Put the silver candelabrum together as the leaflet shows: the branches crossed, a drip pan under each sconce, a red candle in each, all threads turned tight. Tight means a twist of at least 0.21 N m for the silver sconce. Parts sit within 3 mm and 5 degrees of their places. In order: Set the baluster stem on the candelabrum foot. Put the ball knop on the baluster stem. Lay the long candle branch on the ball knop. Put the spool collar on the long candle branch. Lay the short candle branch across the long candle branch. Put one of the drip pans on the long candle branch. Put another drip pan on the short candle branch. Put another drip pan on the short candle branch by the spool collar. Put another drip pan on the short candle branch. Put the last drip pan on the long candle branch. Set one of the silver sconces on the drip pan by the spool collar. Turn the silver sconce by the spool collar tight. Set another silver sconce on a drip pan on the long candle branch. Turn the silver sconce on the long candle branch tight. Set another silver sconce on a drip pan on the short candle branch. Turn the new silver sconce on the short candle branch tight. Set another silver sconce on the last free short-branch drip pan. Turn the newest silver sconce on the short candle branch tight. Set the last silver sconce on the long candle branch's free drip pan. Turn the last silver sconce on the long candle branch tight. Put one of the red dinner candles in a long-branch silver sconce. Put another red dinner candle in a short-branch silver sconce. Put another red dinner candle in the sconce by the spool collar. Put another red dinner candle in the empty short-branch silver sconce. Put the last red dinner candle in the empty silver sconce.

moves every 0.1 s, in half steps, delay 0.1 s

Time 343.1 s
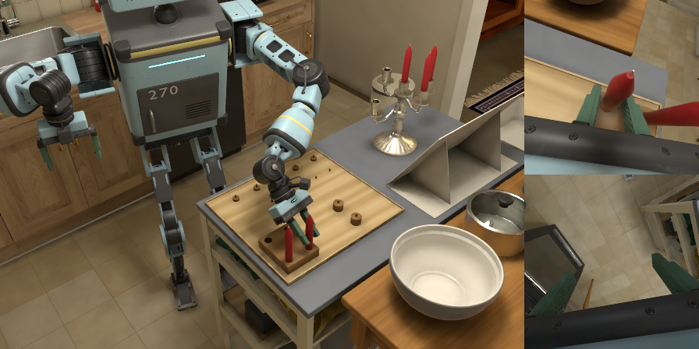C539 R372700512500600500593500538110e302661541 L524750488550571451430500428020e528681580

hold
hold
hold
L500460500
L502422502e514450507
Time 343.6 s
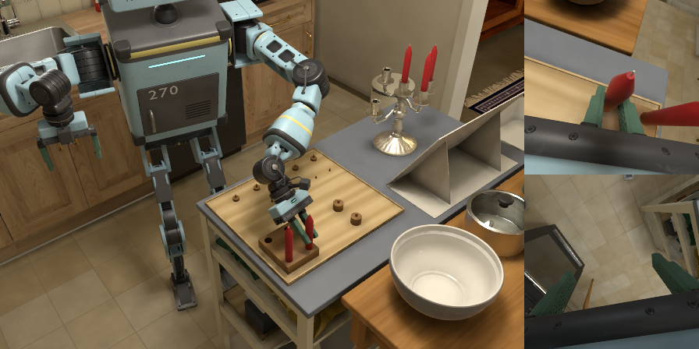C539 R372700512500600501593500538110e302661541 L524748488550571451430500429019e528680580

L509404518500496500500
L516414537500494500500
L529420556500492500500
L538430572500492500500
L543442584500492500500
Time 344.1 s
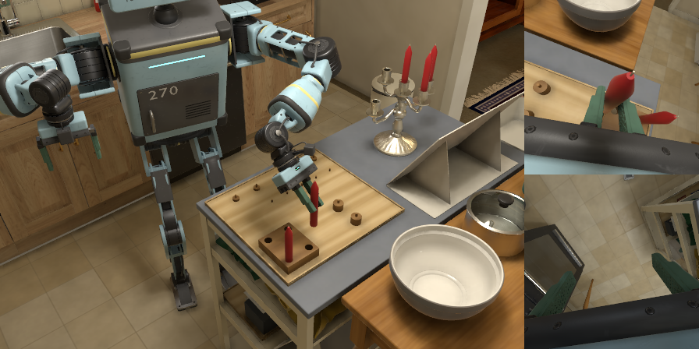C539 R372700512500600500593499538110e302661541 L528727498552571452433499426019e536668586

L543448590502492500500e554462575
L545454592502492500500e551466579
L547458593500492500500
L547462593500490500500
L548460595502490500500
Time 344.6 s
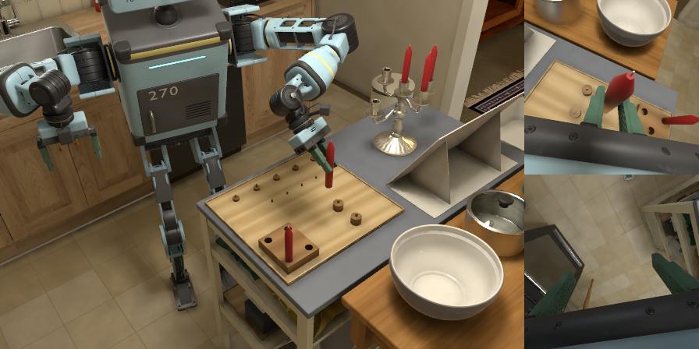C539 R372700512500600500593499538110e302661541 L541712524556570456439499421019e552659612

L545460594502492500500
L547460593500492500500
L547462593500492500500
L548462595502492500500e520506603
L546460596502492500500e512512601
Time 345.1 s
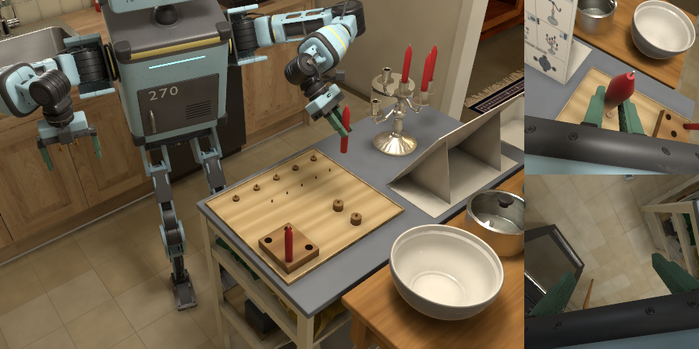C539 R372700512500600500593500538110e302661541 L554702549559571460444500417019e560659638

L545460594500492500500e506520602
L547462593500492500500
L547462593502492500500
L545462594502490500500
L545460594500490500500
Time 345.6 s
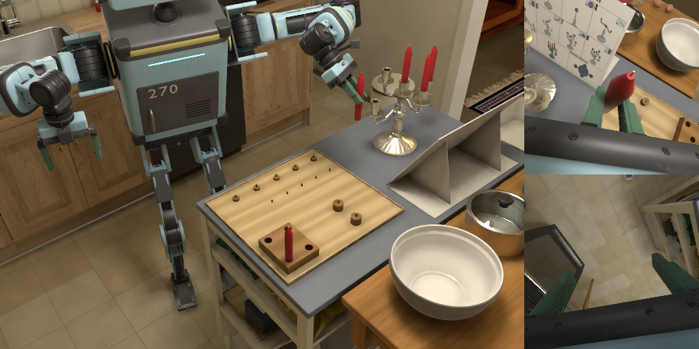C539 R372700512500600501593500538110e302660541 L565692572561571464450500414019e560665660

L545460594500492500500e480552575
L545460592500492500500
L545464594500492500500
L548464595500492500500
L550476597502492500500
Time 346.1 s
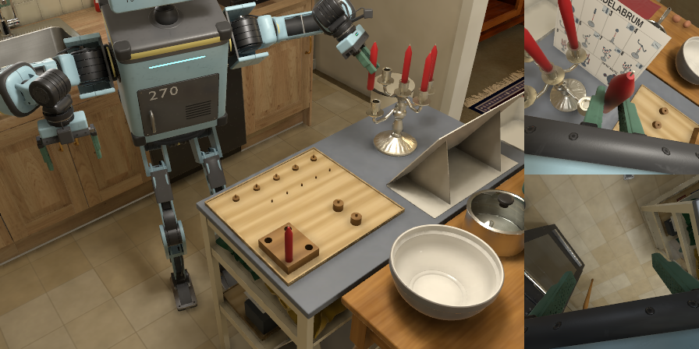C539 R372700512500600500593499538110e302661541 L578681600564571469457499410019e553680684

L548484597502492500500e465534556
L548496597500492500500e457532561
L548506597500492500500
L545518594500492500500
L541528584500492498500
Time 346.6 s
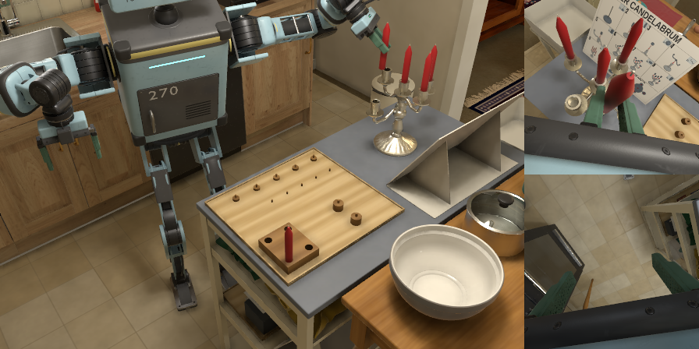C539 R372700512500600500593500538110e302661541 L591681626565571474463500407019e541690699

L532530564500494498500
L520526543500496500500e471524522
L509516522e485516511
Le494506504
L500502500
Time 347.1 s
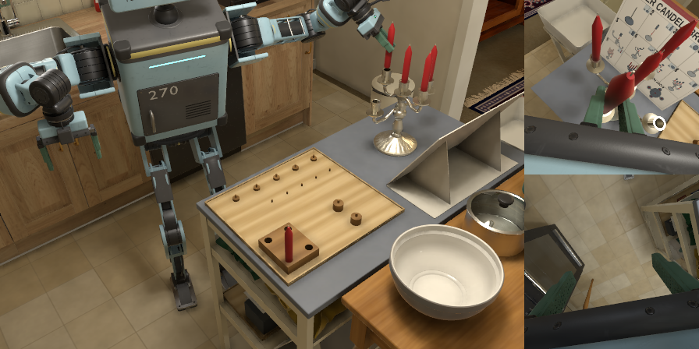C539 R372700512500600500593500538110e302661541 L596686636566571476466500406019e534695705

hold
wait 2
L500500500
L500506500
L500510500
L500512500
